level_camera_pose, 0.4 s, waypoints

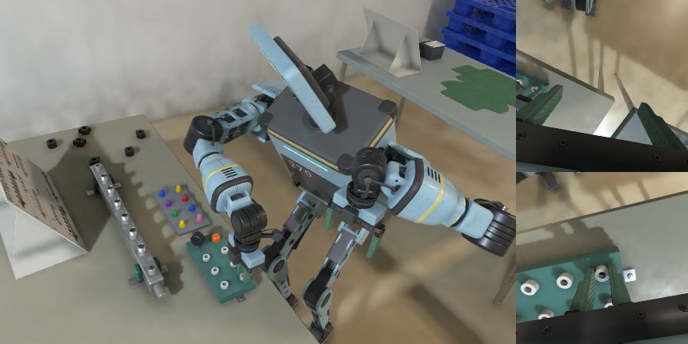R 37 953 789, 0 100 0, 53 0 -85, 20. L 278 737 736, 1 100 0, 73 -1 -68, 110. Base. Camera 994, 5 60 80, 100 -8 0
R509738447500600500553500415020 L569684434501600500573499432110 B500500500

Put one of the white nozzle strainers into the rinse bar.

R509732447500600500553500416016
